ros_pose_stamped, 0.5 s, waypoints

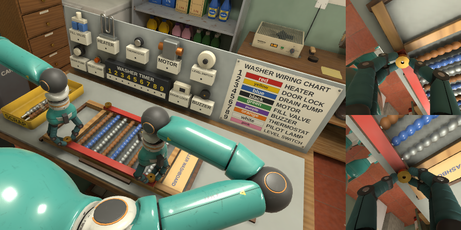R 334 -191 67, 1 0 -100, 87 -50 1, 18, tips 0 -18 145, 12 17 146, -12 16 146. L 337 134 67, 1 0 -100, 89 -46 1, 18, tips 0 18 145, 12 -18 146, -12 -16 146. Base. Camera -93 -379 710, 73 25 -64, 41 -91 11
right_pose: {position: {x: 0.3335, y: -0.1910, z: 0.0672}, orientation: {x: 0.866, y: 0.500, z: 0.002, w: 0.002}}
right_gripper: {position: 0.0177}
right_thumb: {thumb_x: 0.0000, thumb_y: -0.0179, thumb_z: 0.1450}
right_index: {index_x: 0.0115, index_y: 0.0174, index_z: 0.1464}
right_middle: {middle_x: -0.0115, middle_y: 0.0164, middle_z: 0.1456}
left_pose: {position: {x: 0.3366, y: 0.1341, z: 0.0675}, orientation: {x: 0.855, y: 0.518, z: 0.002, w: 0.002}}
left_gripper: {position: 0.0182}
left_thumb: {thumb_x: 0.0000, thumb_y: 0.0181, thumb_z: 0.1448}
left_index: {index_x: 0.0115, index_y: -0.0181, index_z: 0.1465}
left_middle: {middle_x: -0.0115, middle_y: -0.0163, middle_z: 0.1459}
base: {forward: 0.0000, left: 0.0000, turn_left: 0.000}

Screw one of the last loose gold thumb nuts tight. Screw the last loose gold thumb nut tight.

right_pose: {position: {x: 0.3361, y: -0.1905, z: 0.0667}, orientation: {x: 0.997, y: -0.077, z: 0.000, w: 0.002}}
right_gripper: {position: 0.0025}
right_thumb: {thumb_x: 0.0000, thumb_y: -0.0065, thumb_z: 0.1404}
right_index: {index_x: 0.0115, index_y: 0.0091, index_z: 0.1436}
right_middle: {middle_x: -0.0115, middle_y: 0.0113, middle_z: 0.1440}
left_pose: {position: {x: 0.3359, y: 0.1345, z: 0.0673}, orientation: {x: 0.998, y: -0.057, z: 0.002, w: 0.000}}
left_gripper: {position: 0.0026}
left_thumb: {thumb_x: 0.0000, thumb_y: 0.0066, thumb_z: 0.1408}
left_index: {index_x: 0.0115, index_y: -0.0087, index_z: 0.1435}
left_middle: {middle_x: -0.0115, middle_y: -0.0099, middle_z: 0.1440}
base: {forward: -0.0001, left: -0.0001, turn_left: 0.000}
